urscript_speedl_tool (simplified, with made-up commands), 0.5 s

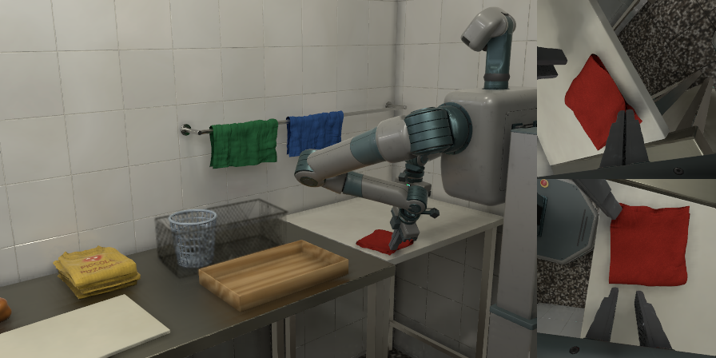R 504 633 1865, -6 100 7, -62 -9 78, 28. L 424 676 1745, -11 81 58, 15 59 -80, 1. Base. Camera 710, -1 24 97, 100 2 0

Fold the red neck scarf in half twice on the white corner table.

right: speedl(in_tool([0.000, 0.000, 0.000, 0.00, 0.00, 0.00]), a=5)
right: rq_move(200)
left: speedl(in_tool([-0.022, -0.007, -0.005, 0.00, 0.00, 0.00]), a=5)
left: rq_move(255)
set_base([0.000, 0.000, 0.000])
